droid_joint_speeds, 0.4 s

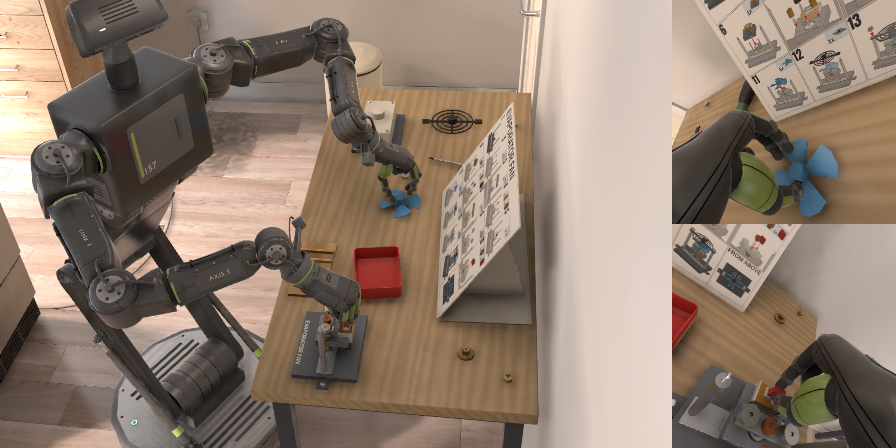R joints 69 26 -69 86 49 -63 34, 603 -45 952, 7 4 -100, 90 42 8, 0, tips 15 38 124, 16 56 126, 7 45 63, -10 43 56, -22 42 51. L joints 69 73 -85 120 40 -85 101, 436 387 908, 0 0 -100, -67 -75 0, 34, tips 15 -22 125, 24 -72 126, 6 -71 125, -10 -40 66, -21 -39 59. Torso joints 440. Base. Camera 1350 -926 2193, -49 58 -65, 80 60 -7

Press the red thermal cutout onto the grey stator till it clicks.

[0.00, 0.00, 0.00, 0.00, 0.00, 0.00, 0.00, 1.00, 0.000, 0.000, 0.000, 0.000, 0.000, 0.000, 0.000, 0.000, 0.000, 0.000, 0.000, 0.000, 0.000, 0.000, 0.000, 0.00, 0.00, 0.00, 0.00, 0.00, 0.00, 0.00, 0.65, 0.000, 0.000, 0.000, 0.000, 0.000, 0.000, 0.000, 0.000, 0.000, 0.000, 0.000, 0.000, 0.000, 0.000, 0.000, 0.000, 0.000, 0.000, 0.000]
